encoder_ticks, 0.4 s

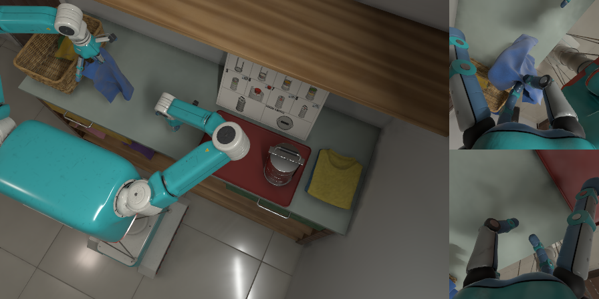R joints 100 62 -95 126 86 -68 -98, 403 -182 100, 19 1 -98, -98 -7 -19, 29, tips 0 -21 123, 95 0 109, 0 21 123, -95 0 109. L joints 131 50 -89 94 -53 91 -33, 408 100 347, 7 0 -100, -20 -98 -2, 1, tips 0 6 122, 96 0 108, 0 -8 122, -96 0 109. Torso joints 379. Base. Camera -44 -583 1330, 31 14 -94, 40 -92 0
3188,2751,970,3485,3023,1272,930,29,0,-21,123,95,0,109,0,21,123,-95,0,109,3536,2614,1030,3116,1447,3079,1674,1,0,6,122,96,0,108,0,-8,122,-96,0,109,379,0,0,2048

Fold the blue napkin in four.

3184,2761,969,3486,3022,1277,921,29,0,-21,123,97,0,108,0,22,123,-97,0,108,3545,2584,1023,3093,1454,3076,1677,0,0,2,120,96,0,109,0,-2,120,-97,0,109,379,0,0,2048
